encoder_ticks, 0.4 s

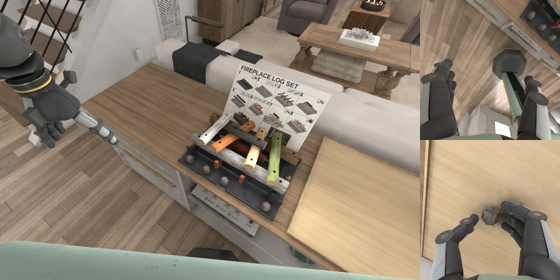R joints 81 86 -129 60 -49 10 -18, 249 -802 33, -10 -18 -98, -2 98 -18, 41, tips 0 -30 145, 23 28 146, 0 28 146, -23 29 146. L joints 160 62 -140 131 -84 30 -123, 376 342 382, 0 0 -100, 0 -100 0, 126, tips 0 76 145, 23 -74 147, 0 -74 147, -23 -74 147. Torso joints 751. Base. Camera 127 5 735, 60 5 -80, 8 -100 0
2975,3023,582,2730,1489,2156,1842,41,0,-30,145,23,28,146,0,28,146,-23,29,146,3868,2755,453,3542,1091,2395,652,126,0,76,145,23,-74,147,0,-74,147,-23,-74,147,751,0,0,2048

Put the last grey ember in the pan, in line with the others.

2975,3024,583,2734,1488,2152,1843,30,0,-23,145,23,21,146,0,22,146,-23,21,146,3868,2755,453,3542,1091,2395,652,126,0,76,145,23,-74,147,0,-74,147,-23,-74,147,751,0,0,2048
